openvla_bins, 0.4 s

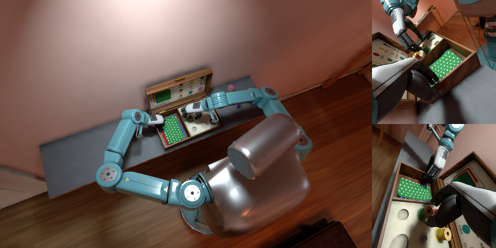R 27 -39 1130, -9 38 92, -98 -20 -1, 42, tips 15 18 125, 21 75 126, 4 75 126. L -155 17 1140, -9 37 92, -90 36 -23, 23, tips 15 -28 124, 21 -66 126, 4 -66 126. Base. Camera 1136, 9 -38 -92

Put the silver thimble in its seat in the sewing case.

140 125 109 128 128 128 114 128 128 128 128 128 128 128 128 128 128 128 128 128 128 128 60 128 128 128 128 128 128 128 128 128 128 128 128
